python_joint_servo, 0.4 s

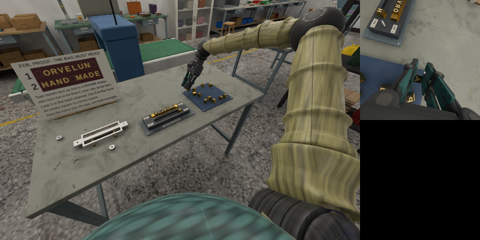R joints 125 43 33 79 -24 -67 -96, 835 -345 70, -8 49 -87, 98 17 1, 19. Torso joints 511. Base. Camera 126 -30 541, 65 -25 -72, -36 -93 0
arm.servo_j([2.175, 0.744, 0.581, 1.378, -0.427, -1.164, -1.680])
arm.gripper.move(0.019)
torso.move(0.511)
base.move(0.000, 0.000, 0.000)

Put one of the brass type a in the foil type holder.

arm.servo_j([2.317, 0.783, 0.556, 1.617, -0.471, -1.082, -1.549])
arm.gripper.move(0.000)
torso.move(0.512)
